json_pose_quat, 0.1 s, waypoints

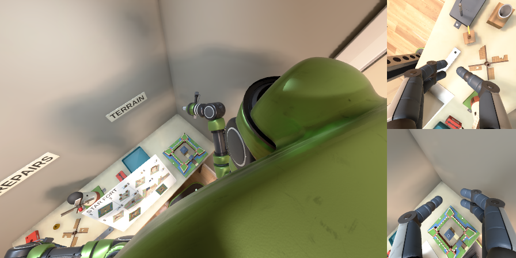R 464 -337 1205, 58 -32 -75, -58 -81 -10, 34, tips 0 -26 145, 12 25 147, -12 25 147. L 306 564 988, -29 1 -96, 80 55 -24, 18, tips 0 18 145, 12 -17 147, -12 -17 146. Base. Camera 84 -40 1810, 38 -31 -87, -62 -78 0
{"right": {"position": [0.464, -0.337, 1.205], "rotation": [0.064, 0.885, -0.300, 0.351], "gripper": 0.034, "thumb": [0.000, -0.026, 0.145], "index": [0.012, 0.025, 0.147], "middle": [-0.012, 0.025, 0.147]}, "left": {"position": [0.306, 0.564, 0.988], "rotation": [0.130, -0.468, -0.871, 0.067], "gripper": 0.018, "thumb": [0.000, 0.018, 0.145], "index": [0.012, -0.017, 0.147], "middle": [-0.012, -0.017, 0.146]}, "base": [0.000, 0.000, 0.000]}

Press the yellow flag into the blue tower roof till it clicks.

{"right": {"position": [0.464, -0.336, 1.205], "rotation": [0.062, 0.886, -0.297, 0.351], "thumb": [0.000, -0.026, 0.146], "index": [0.012, 0.026, 0.146], "middle": [-0.012, 0.024, 0.147]}, "left": {"position": [0.280, 0.628, 0.945], "rotation": [0.050, -0.369, -0.928, 0.024], "thumb": [0.000, 0.018, 0.146], "index": [0.012, -0.016, 0.145]}, "base": [0.000, 0.001, 0.000]}
